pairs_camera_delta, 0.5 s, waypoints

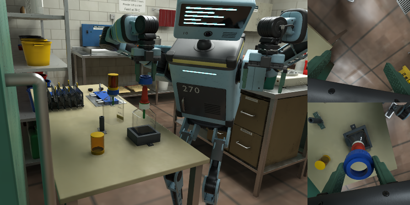R -34 -99 1016, -3 96 29, 94 -7 34, 55. L 391 -55 899, -4 96 29, 89 17 -42, 110. Base. Camera 472, 4 -96 -29

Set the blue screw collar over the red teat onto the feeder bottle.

R: position x=-3 y=+45 z=+15 rotation rx=+0.0 ry=+0.0 rz=+0.1 grip=-5 | base forward=+0 left=+0 turn_left=+0.0
